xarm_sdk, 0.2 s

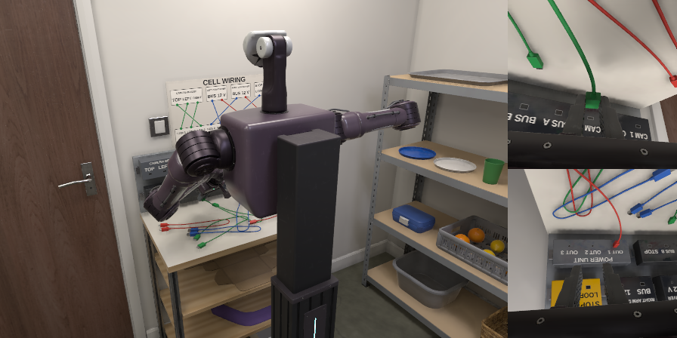R 486 -365 212, 75 15 -64, -19 98 0, 26. L 590 35 99, 60 20 -77, -31 95 0, 17. Base. Camera -790 529 792, 82 -45 -36, -49 -87 -2
right.set_servo_cartesian([486.4, -365.3, 212.0, 179.8, 49.9, -169.2])
right.set_gripper_position(199)
left.set_servo_cartesian([590.4, 34.7, 98.7, -179.9, 39.4, -161.8])
left.set_gripper_position(129)
base.move(0.0, 0.0, 0.0)

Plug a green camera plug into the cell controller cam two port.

right.set_servo_cartesian([486.7, -365.1, 212.2, 179.8, 49.9, -169.2])
left.set_servo_cartesian([594.3, 84.3, 98.0, -179.6, 38.3, -170.1])
left.set_gripper_position(0)
base.move(0.1, 0.0, 0.0)
